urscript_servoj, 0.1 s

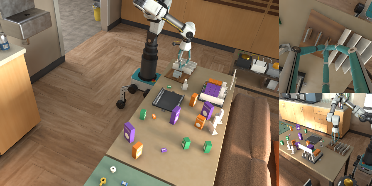R joints 10 122 -18 117 -66 63 117, 392 -417 880, 0 -1 -100, 18 98 -1, 0, tips 0 -7 199, 5 4 199, -4 4 199. Torso joints 239. Base. Camera 652 -1906 1781, -27 73 -63, 91 41 8
servoj([0.1717, 2.1363, -0.3128, 2.0487, -1.1604, 1.0971, 2.0358])
rq_move(255)
set_thumb([0.000, -0.007, 0.199])
set_index([0.005, 0.004, 0.199])
set_middle([-0.004, 0.004, 0.199])
set_torso([0.239])
set_base([0.000, 0.000, 0.0000])

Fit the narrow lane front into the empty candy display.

servoj([0.3153, 2.1750, -0.4875, 1.9330, -1.0771, 1.1432, 2.0942])
rq_move(240)
set_thumb([0.000, 0.008, 0.193])
set_index([-0.011, -0.007, 0.191])
set_middle([0.011, -0.007, 0.191])
set_base([0.000, 0.000, 0.0001])
